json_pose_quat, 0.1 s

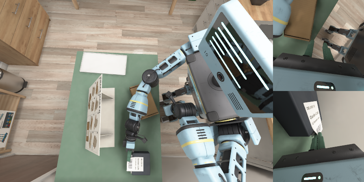R 593 292 931, 29 89 -34, 10 33 94, 0. L 301 44 1036, 0 -26 -97, -99 -11 3, 30. Base. Camera 551 114 1770, -11 -26 -96, -98 22 5
{"right": {"position": [0.593, 0.292, 0.931], "rotation": [0.093, 0.126, 0.809, 0.567], "gripper": 0.000}, "left": {"position": [0.301, 0.044, 1.036], "rotation": [0.098, 0.741, -0.659, 0.086], "gripper": 0.030}, "base": [0.000, 0.000, 0.000]}

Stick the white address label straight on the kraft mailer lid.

{"right": {"position": [0.592, 0.291, 0.943], "rotation": [0.093, 0.126, 0.809, 0.566]}}
